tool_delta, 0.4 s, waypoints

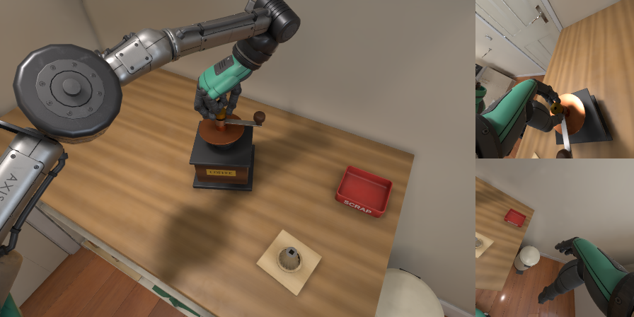R 243 299 1, 0 100 0, 70 0 71, 96, tips 15 -12 123, 21 106 124, 4 106 125, -13 107 122, -28 104 102. L -50 411 468, 0 100 0, 99 0 17, 20, tips 15 -29 124, 24 -64 126, 6 -65 125, -10 -43 56, -22 -42 50. Base. Camera 1429, -2 78 63, 100 3 0

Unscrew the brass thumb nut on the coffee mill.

R500500500 L500499499500500508505t500504500i500497500m500497500r500500500l500500500 B500500500
